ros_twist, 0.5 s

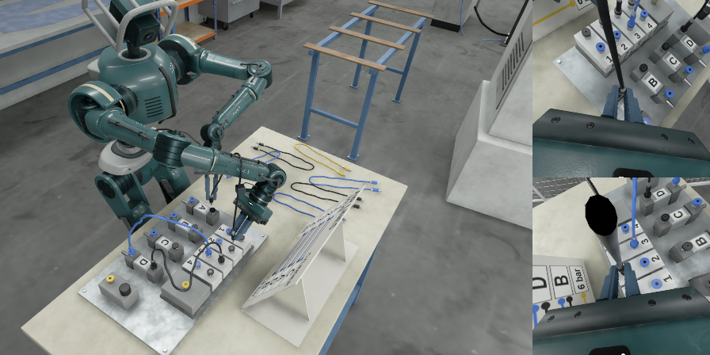R 532 -257 131, -26 -63 -73, -93 38 0, 12. L 382 -143 122, 28 -56 -78, -89 -45 0, 11. Base. Camera 877 -943 1038, -27 70 -66, 91 41 6

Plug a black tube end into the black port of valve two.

right_twist: {linear: {x: -0.005, y: -0.004, z: -0.032}, angular: {x: 0.00, y: -0.01, z: 0.00}}
right_gripper: {position: 0.000}
left_twist: {linear: {x: 0.005, y: 0.003, z: -0.026}, angular: {x: 0.01, y: 0.01, z: 0.00}}
left_gripper: {position: 0.000}
cmd_vel: {linear: {x: 0.000, y: 0.000}, angular: {z: 0.000}}
